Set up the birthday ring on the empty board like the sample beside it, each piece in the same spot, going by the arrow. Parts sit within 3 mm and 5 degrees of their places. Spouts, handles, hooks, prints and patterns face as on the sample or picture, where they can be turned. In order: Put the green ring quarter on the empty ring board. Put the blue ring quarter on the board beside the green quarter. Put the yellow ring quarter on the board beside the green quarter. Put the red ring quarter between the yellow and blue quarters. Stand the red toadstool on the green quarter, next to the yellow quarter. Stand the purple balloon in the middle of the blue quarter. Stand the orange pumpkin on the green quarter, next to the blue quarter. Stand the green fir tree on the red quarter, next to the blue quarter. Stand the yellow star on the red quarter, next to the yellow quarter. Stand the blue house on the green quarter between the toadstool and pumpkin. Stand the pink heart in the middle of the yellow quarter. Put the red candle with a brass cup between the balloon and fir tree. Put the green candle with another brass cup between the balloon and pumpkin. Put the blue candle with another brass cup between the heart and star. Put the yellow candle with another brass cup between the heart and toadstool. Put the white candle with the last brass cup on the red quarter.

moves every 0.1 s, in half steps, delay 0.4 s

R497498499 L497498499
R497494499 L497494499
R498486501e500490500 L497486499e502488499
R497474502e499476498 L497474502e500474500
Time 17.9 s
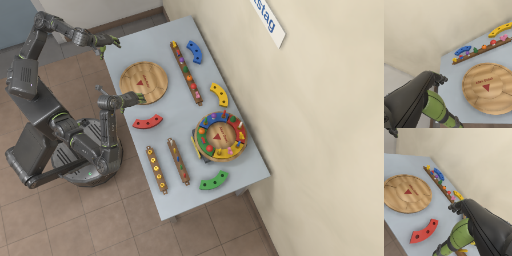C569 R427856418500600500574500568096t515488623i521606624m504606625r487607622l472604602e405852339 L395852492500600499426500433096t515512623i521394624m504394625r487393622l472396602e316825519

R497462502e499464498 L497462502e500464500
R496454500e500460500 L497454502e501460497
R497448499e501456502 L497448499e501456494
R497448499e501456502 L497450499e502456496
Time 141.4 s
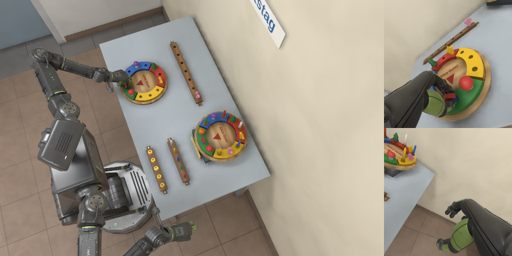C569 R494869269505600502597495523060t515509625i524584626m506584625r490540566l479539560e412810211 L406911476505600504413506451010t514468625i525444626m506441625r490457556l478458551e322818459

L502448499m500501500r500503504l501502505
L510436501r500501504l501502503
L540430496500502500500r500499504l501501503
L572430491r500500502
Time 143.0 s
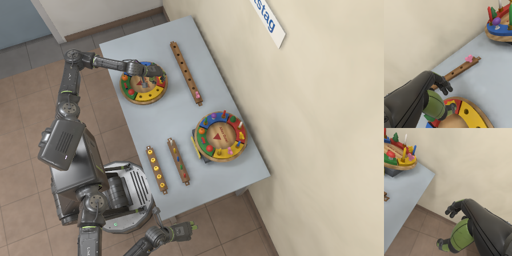C569 R495869269505600502597495523060t515509625i524584626m506584625r490540566l479539560e412810211 L461887468505600502410506457026t515474624i524433626m506433625r490460566l478461560e360837469

L616528487501504497500
L608540488501504497500
L579556491
L549564496502502496500
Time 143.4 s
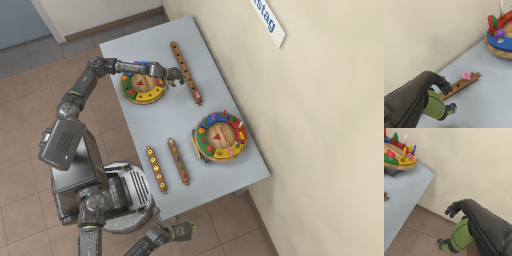C569 R495869269505600502597495523060t515509625i524584626m506584625r490540566l479539560e412810211 L488888465505600502409505460026t515474624i524433626m506433625r490460566l478461560e387844463

L522562501
L503554505
L496542505
L495532503
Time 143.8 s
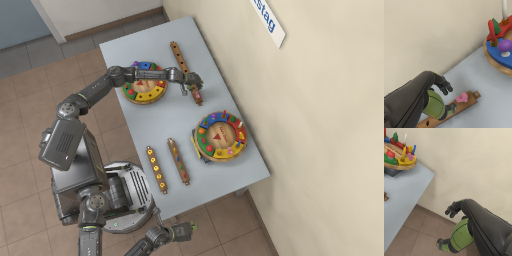C569 R495869269505600502597495523060t515509625i524584626m506584625r490540566l479539560e412810211 L511897461505600501407505462026t515474624i524433626m506433625r490460566l478461560e409847450

L498524501
L498518501
hold
L497502502
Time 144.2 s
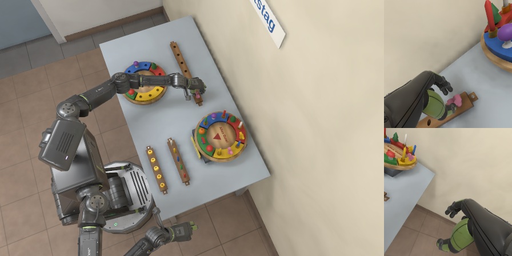C569 R495869269505600502597495523060t515509625i524584626m506584625r490540566l479539560e412810211 L514909461506600502407506463026t515474624i524433626m506433625r490460566l478461560e412852445

hold
hold
hold
hold
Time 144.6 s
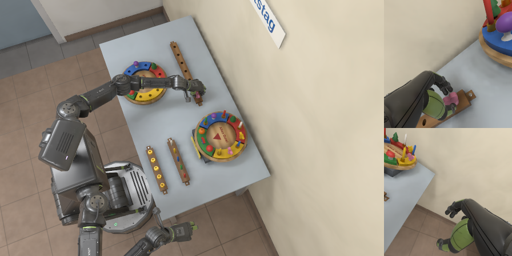C569 R495869269505600502597495523060t515509625i524584626m506584625r490540566l479539560e412810211 L514913461506600502407506463026t515474624i524433626m506433625r490460566l478461560e413854444

L496496500
L494496501
hold
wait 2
L497498499t500495500i500507500m500505500
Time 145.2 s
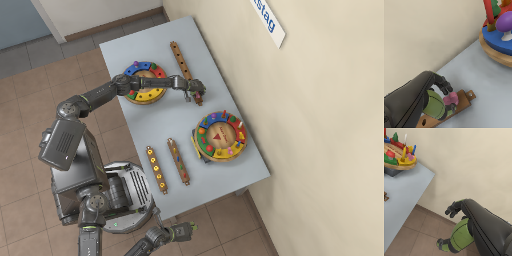C569 R495869269505600502597495523060t515509625i524584626m506584625r490540566l479539560e412810211 L514913461506600502407506463026t515474624i524433626m506433625r490460566l478461560e413854444

L499500498498500501500
Lt500495500i500507499m500505500
Lt500495500i500507499m500505500
Lt500496500i500506500m500505500
Lt500495500m500505500
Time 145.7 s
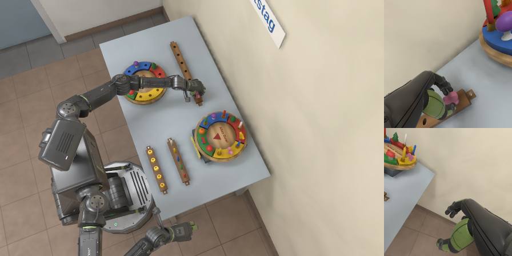C569 R495869269505600502597495523060t515509625i524584626m506584625r490540566l479539560e412810211 L513913461506600502407506463022t515472625i524436626m506435625r490460566l478461560e412854444

Lt499500500i499500500m500505500
Lt500496499i499503499m500501499
Lt501490497i499505498m500503498r500500498l501500498
Lt501484495i499508497m500504497r500500497
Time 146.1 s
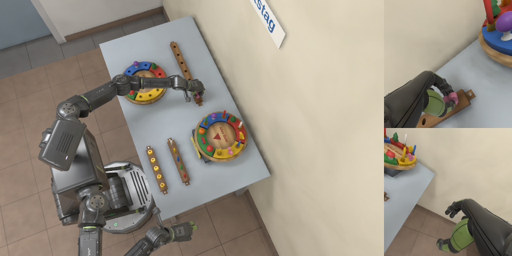C569 R495869269505600502597495523060t515509625i524584626m506584625r490540566l479539560e412810211 L513914461505600502407506463010t515467625i524443626m506441626r490460566l478461560e413854444

L496488500m500506497l501500497
L496478500t501485495i498508497m499507497r500500497l501500497
L498468501r500500497
L497460499r500500497l500500498
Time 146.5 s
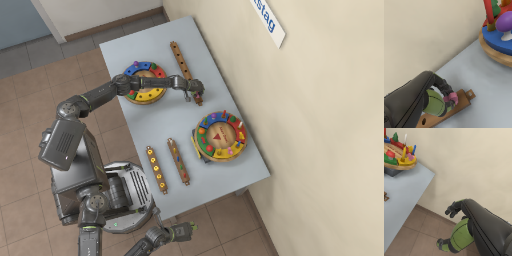C569 R495869269505600502597495523060t515509625i524584626m506584625r490540566l479539560e412810211 L513914461505600502407506463008t515466625i524444626m506442625r490460565l479461559e413854444

L487448501t502485495r500500497l500500498e484476524
L471438502
L443438502500498500500r500499497l500499498
L418444501
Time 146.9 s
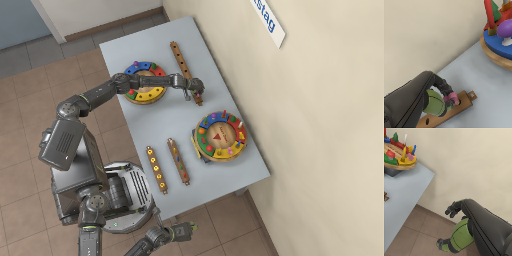C569 R495869269505600502597495523060t515509625i524584626m506584625r490540566l479539560e412810211 L513909461506600502407506463007t515466624i523444625m506443625r490460561l479461555e412853445

L401456500
L392468501498498501500i499508497r500499498l500499498
L392478501e400482540
L392486501498498501500e401476533
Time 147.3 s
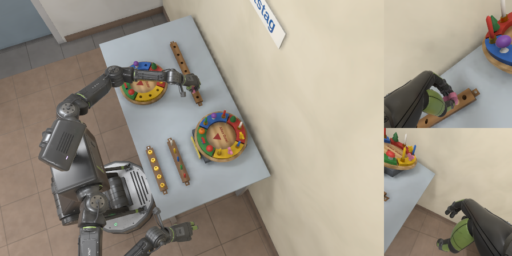C569 R495869269505600502597495523060t515509625i524584626m506584625r490540566l479539560e412810211 L505896461506600502408506462007t515466624i523444625m506443625r490460558l479460553e405848453

L390492500r499498499l500499500
L390496500498498501500
L390502500
L391510499498498501500
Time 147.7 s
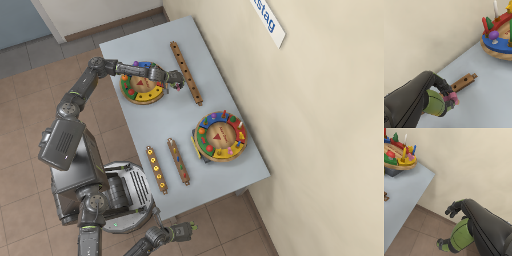C569 R495869269505600502597495523060t515509625i524584626m506584625r490540566l479539560e412810211 L483890461506600502408507461007t515466624i524444625m506443625r490459556l478459551e384845464

L403522499
L420532500
L443538500
L464540499
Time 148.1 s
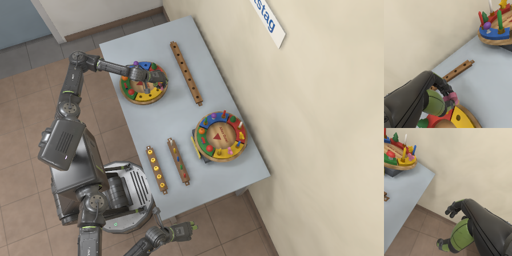C569 R495869269505600502597495523060t515509625i524584626m506584625r490540566l479539560e412810211 L459890462506600502409507459007t515466624i524444625m506443625r490457556l478458551e361839468

L484538501501498502500
L494532501
L498524501
L497518499
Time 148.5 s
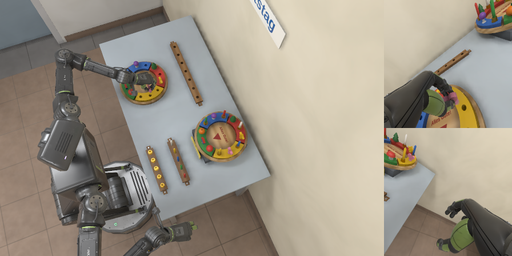C569 R494869269505600502597495523060t515509625i524584626m506584625r490540566l479539560e412810211 L443897462506600502409507459007t515466624i524444625m506443625r490457556l478458551e346833468

L500508500
hold
hold
L499498498
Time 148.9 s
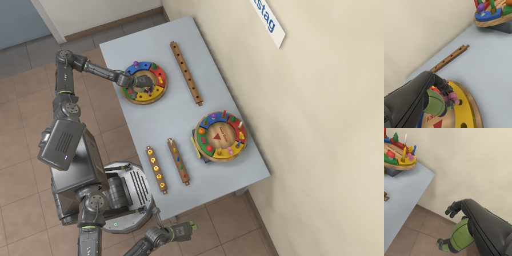C569 R495869269505600502597495523060t515509625i524584626m506584625r490540566l479539560e412810211 L442904462506600503409506458007t515466624i524444625m506443625r490457556l478458551e345834467

hold
L503500501497494502500
L506502501495488503500
L504504500
L500508500
L498510501
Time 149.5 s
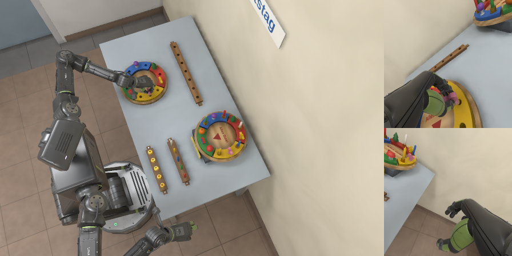C569 R495869269505600502597495523060t515509625i524584626m506584625r490540566l479539560e412810211 L442904462506600503409506458007t515466624i524444625m506443625r490457556l478458551e346835467

L498510501
L500510500499498498500
L499510498
L497510499500500500500
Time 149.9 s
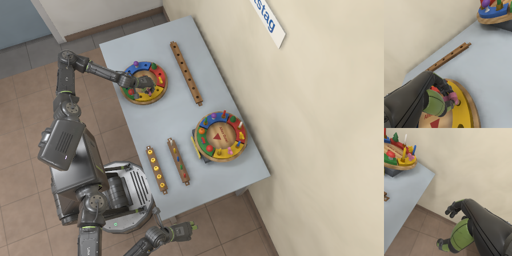C569 R495869269505600502597495523060t515509625i524584626m506584625r490540566l479539560e412810211 L443906462504600501412504453007t515466624i524444625m506443625r490457556l478458551e347836467

L498510501
L500508500
L500506500
hold
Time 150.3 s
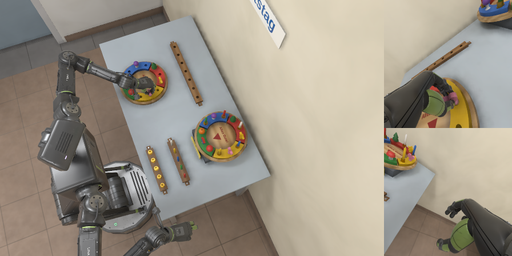C569 R495869269505600502597495523060t515509625i524584626m506584625r490540566l479539560e412810211 L443908462505600500412504453007t515466624i524444625m506443625r490457556l478458551e348837467

hold
L498500501t501492498i499504499m500503499
L500498500t500501500i500501500m500501500
L500496500t500502500i500498500m500498500
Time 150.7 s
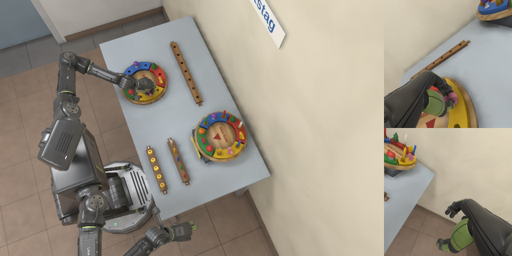C569 R495869269505600502597495523060t515509625i524584626m506584625r490540566l479539560e412810211 L443910462505600501412504453007t515466624i524444625m506443625r490457556l478458551e348838467

L500492500t500504500i500496500m500496500
L498486501t500507500i501488500m500491500r500501502l500501501
L498478501t500506500i500491500r501503503l501502505
L499470498t500503500m500495500r500501505l500501503
L499462498r500501503l501501505
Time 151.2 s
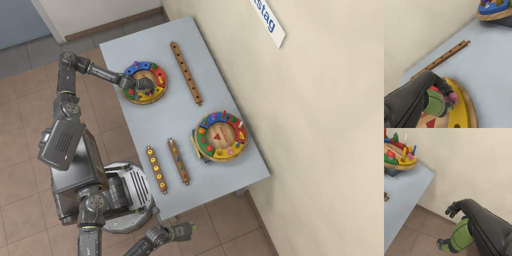C569 R495869269505600502597495523060t515509625i524584626m506584625r490540566l479539560e412810211 L443910462504600500412504453010t515468625i524444626m506442625r490457556l478458551e348838467

L501450494500502500500t500499500r500499505l501501504
L506438487500504500500r500501505l501501504
L519434458500510500500
L530438427500518500500r500500502
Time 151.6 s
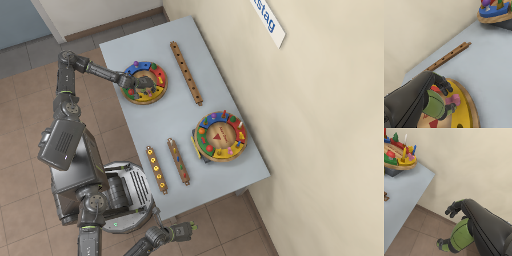C569 R495869269505600502597495523060t515509625i524584626m506584625r490540566l479539560e412810211 L443905462504600501412504453025t515474625i524434626m506434625r490459559l478460555e347836467

L540450405500524500500r500500501l500500501e555516506
L547466393500526500500r500500501
L549478390500528500500
L550486387500530500500
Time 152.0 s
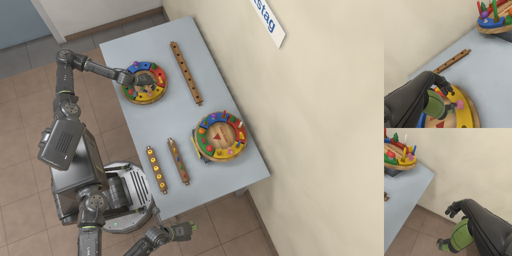C569 R494869269505600502597495523060t515509625i524584626m506584625r490540566l479539560e412810211 L445893458505600500410504456025t515473625i524433626m506433625r490460565l479461559e347834468

L548490388502528499500
L547494386501528497500e600532478
L547494389499528498500e600524471
L548494388500528500500e603520465
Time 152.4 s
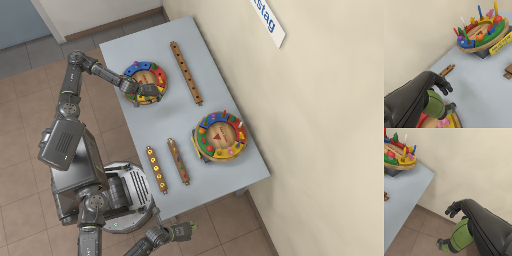C569 R495869269505600502597495523060t515509625i524584626m506584625r490540566l479539560e412810211 L454885435505600500403504474025t515473625i524433626m506433625r490460566l479461560e362839468

L547494389500528500500
L548494388499530498500
L545494387499530498500
L545492387499528498500
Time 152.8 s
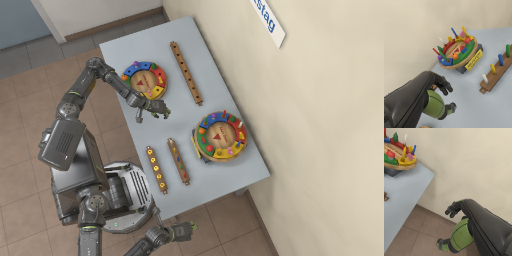C569 R495869269505600502597495523060t515509625i524584626m506584625r490540566l479539560e412810211 L465884410505600499400505496025t515473625i524433626m506433625r490460566l479461560e384847463

L545494390499528498500e583498432
L547496389501528497500e578494428
L547502389501528497500e573498420
L545512390499528498500e562504417
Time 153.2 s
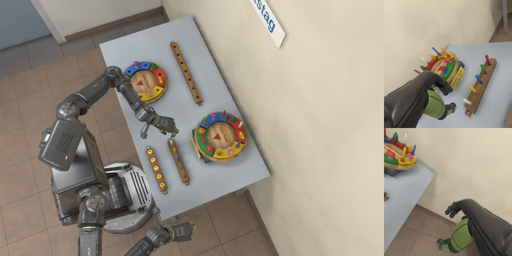C569 R495869269505600502597495523060t515509625i524584626m506584625r490540566l479539560e412810211 L475883385505600498402505518025t515473625i524433626m506433625r490460566l479461560e405850452

L544528395499526498500e550510417
L538544409498524497500e537516423
L523564439498516497500
L511570472499508498500
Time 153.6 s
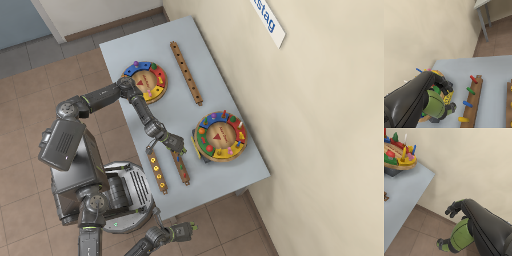C569 R495869269505600502597495523060t515509625i524584626m506584625r490540566l479539560e412810211 L486883360505600498408505538025t515473625i524433626m506433625r490460566l479461560e422850436

L503566493
L499552503
L497540502
L497530502
